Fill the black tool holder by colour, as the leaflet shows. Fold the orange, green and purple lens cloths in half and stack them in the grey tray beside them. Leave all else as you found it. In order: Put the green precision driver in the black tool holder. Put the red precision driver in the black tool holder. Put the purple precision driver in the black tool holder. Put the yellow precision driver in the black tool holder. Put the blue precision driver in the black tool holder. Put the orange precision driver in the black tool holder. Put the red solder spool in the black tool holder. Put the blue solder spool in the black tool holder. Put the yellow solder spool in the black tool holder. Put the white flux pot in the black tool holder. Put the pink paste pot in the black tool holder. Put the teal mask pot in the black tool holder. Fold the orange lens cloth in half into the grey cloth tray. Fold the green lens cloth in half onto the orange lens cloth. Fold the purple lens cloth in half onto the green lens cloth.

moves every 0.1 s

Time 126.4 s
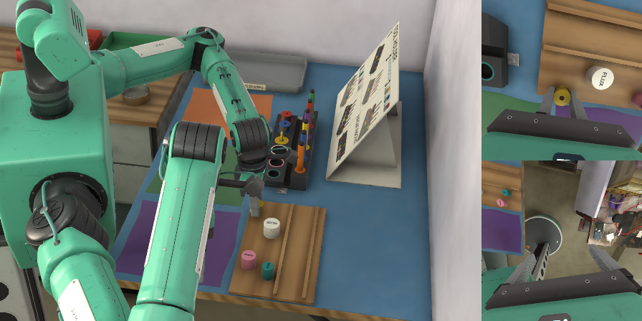C538 R480711458493600499517500401110e467697377 L510785573509600499482500402030e474724661

L504473517
L507479528
L510486539
L512490547e471489525
L513492550
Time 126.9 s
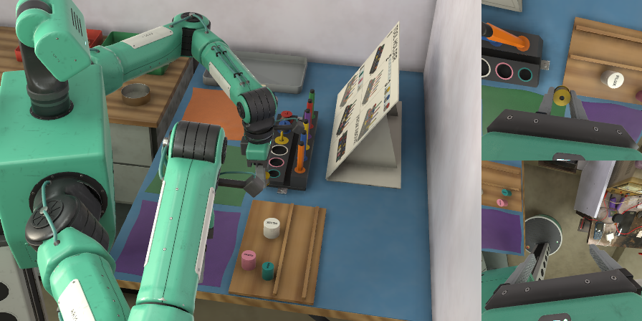C538 R480711458493600499517500401110e467697377 L514776589508600498482500402030e464718670

L514493550
L513494550
L512496551
L512497551
L511498551e477495512
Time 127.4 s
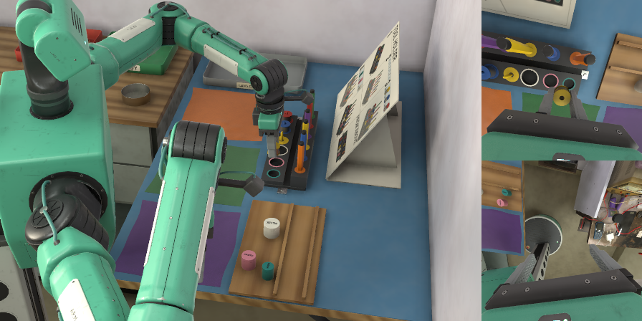C538 R480711458493600499517500401110e467697377 L522773616508600498482500402030e449716680

L511499551e481495509
L510500549e482498508
L508502543e486500506
L507504536
L505506525
